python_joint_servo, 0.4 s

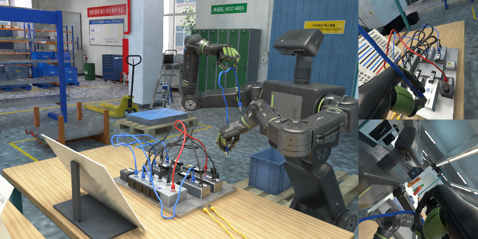R joints 75 40 -15 108 143 -88 -29, 268 -133 521, -9 61 -79, -45 68 58, 0, tips 17 37 107, 20 51 109, 6 45 63, -10 43 56, -22 42 51. L joints 82 15 -87 133 45 -78 90, 295 -107 201, -9 -26 -96, -83 56 -7, 7, tips 15 -34 124, 24 -55 125, 6 -56 125, -10 -43 56, -22 -42 51. Torso joints 455. Base. Camera 1087 925 612, -47 -85 -23, -88 47 3
right.servo_j([1.316, 0.696, -0.258, 1.893, 2.500, -1.527, -0.500])
right.gripper.move(0.000)
right.move_thumb(0.017, 0.037, 0.107)
right.move_index(0.020, 0.051, 0.109)
right.move_middle(0.006, 0.045, 0.063)
right.move_ring(-0.010, 0.043, 0.056)
right.move_little(-0.022, 0.042, 0.051)
left.servo_j([1.428, 0.265, -1.521, 2.318, 0.785, -1.357, 1.571])
left.gripper.move(0.007)
left.move_thumb(0.015, -0.034, 0.124)
left.move_index(0.024, -0.055, 0.125)
left.move_middle(0.006, -0.056, 0.125)
left.move_ring(-0.010, -0.043, 0.056)
left.move_little(-0.022, -0.042, 0.051)
torso.move(0.455)
base.move(0.000, 0.000, 0.000)

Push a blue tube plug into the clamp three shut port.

right.servo_j([1.235, 0.758, -0.182, 1.831, 2.553, -1.646, -0.571])
right.gripper.move(0.001)
right.move_thumb(0.018, 0.045, 0.103)
right.move_index(0.020, 0.044, 0.104)
right.move_ring(-0.010, 0.044, 0.056)
right.move_little(-0.021, 0.041, 0.051)
left.servo_j([1.394, 0.138, -1.568, 2.183, 0.680, -1.341, 1.581])
left.gripper.move(0.000)
left.move_thumb(0.016, -0.044, 0.121)
left.move_index(0.022, -0.049, 0.123)
left.move_middle(0.006, -0.051, 0.123)
left.move_ring(-0.011, -0.043, 0.056)
left.move_little(-0.021, -0.041, 0.052)
